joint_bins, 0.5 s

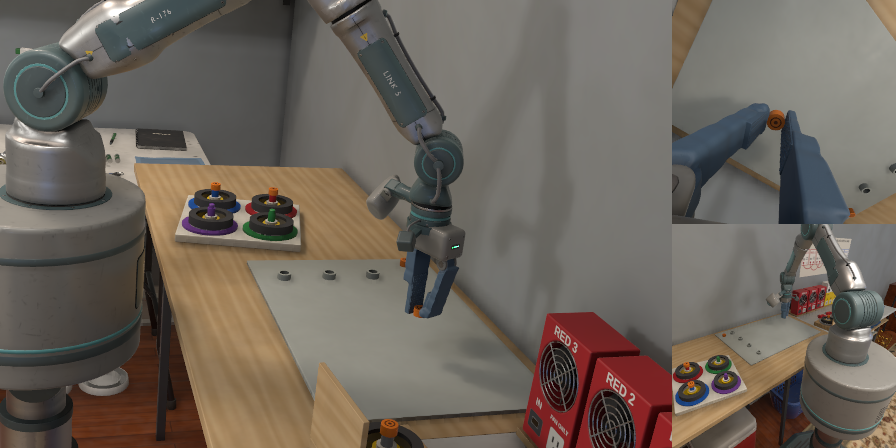R joints 22 49 93 2 38 -47, 587 -199 97, 1 0 -100, -40 92 0, 20. Torso joints 269. Base. Camera 40 -1373 676, 30 89 -33, 95 -28 11

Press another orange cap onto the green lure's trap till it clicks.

90 106 170 129 107 164 0 128 128 128 128
